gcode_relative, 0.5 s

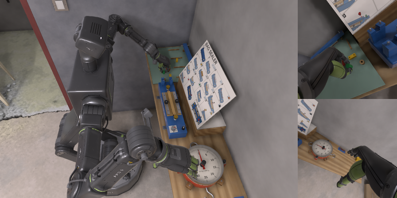R 342 -477 428, 0 0 -100, 100 0 0, 96, tips 15 -12 123, 21 106 124, 4 106 125, -13 107 122, -28 104 102. L 417 337 44, 0 0 -100, -100 -9 1, 3, tips 15 -35 124, 16 -61 125, 6 -44 65, -10 -41 57, -21 -41 52. Base. Camera 233 -730 1095, 5 62 -79, 100 -5 3

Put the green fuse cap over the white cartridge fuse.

T1 G91 G1 X-0.4 Y0.1 Z0.1
T2 G91 G1 X0.6 Y-70.3 Z66.5 A0.5 B-0.6 C0.1 S0.0
T2 M100 (middle) 0.0 -0.5 -1.0
T2 M100 (ring) -0.4 -0.9 -1.1
T2 M100 (little) -0.2 -0.4 -1.0
